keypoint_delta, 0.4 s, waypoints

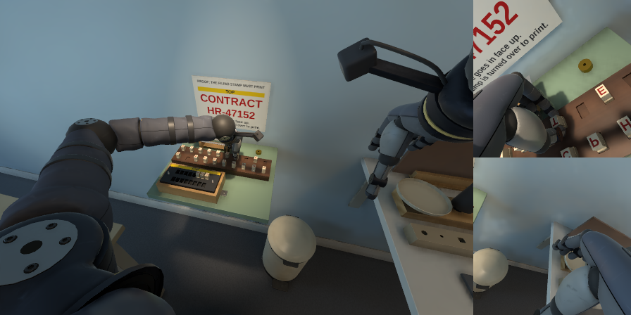R 227 224 217, 0 100 0, 52 0 85, 96, tips 15 -12 123, 21 106 124, 4 106 125, -13 107 122, -28 104 102. L 0 506 552, 0 100 0, -23 0 -97, 3, tips 15 -33 125, 16 -58 126, 6 -43 73, -10 -40 65, -21 -39 59. Camera 1352, 0 69 73, 100 0 0

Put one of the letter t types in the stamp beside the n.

R500500500 L500496500501500505499500496t500492498i501508498m500500496r500500496l501500498
